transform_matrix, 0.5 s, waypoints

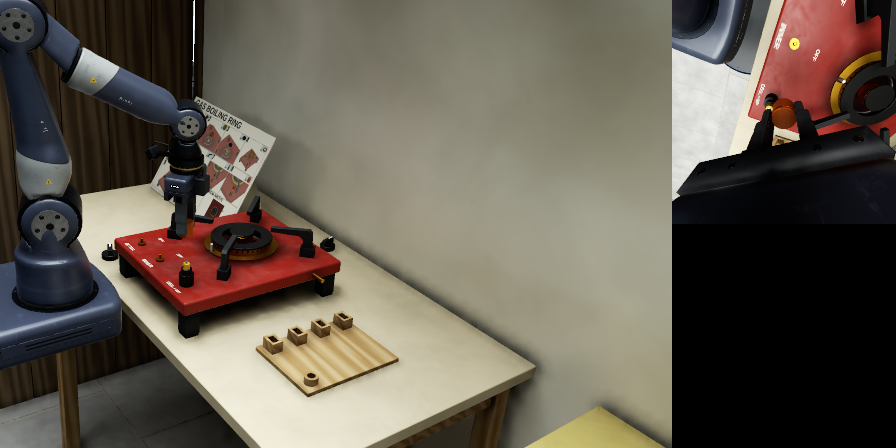R 299 -90 208, 1 1 -100, 77 64 2, 31. Base. Camera -394 -1350 870, 60 69 -41, 78 -62 9
matrix: -0.636 0.772 0.011 0.299 0.772 0.635 0.011 -0.090 0.001 0.015 -1.000 0.208; gripper: 0.031
base: 0.000 0.000 0.000

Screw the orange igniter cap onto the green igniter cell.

matrix: -0.739 0.674 0.004 0.284 0.674 0.739 0.000 -0.125 -0.003 0.003 -1.000 0.172; gripper: 0.027
